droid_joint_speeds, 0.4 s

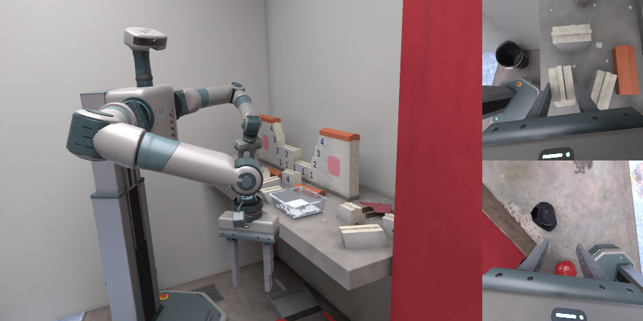R joints 108 73 -126 88 -84 71 113, 541 -608 100, 0 -1 -100, -98 18 0, 67. L joints 97 67 -122 135 -98 93 19, 340 417 88, -26 31 -92, 77 64 0, 49. Torso joints 724. Base. Camera 687 -1363 592, -19 95 -25, 98 18 -6

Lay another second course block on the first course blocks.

[-0.02, -0.01, 0.00, -0.01, 0.00, -0.02, 0.00, 0.47, 0.11, -0.03, 0.17, -0.85, 0.71, -0.05, 0.74, 0.69, 0.009, 0.000, 0.000, 0.000]
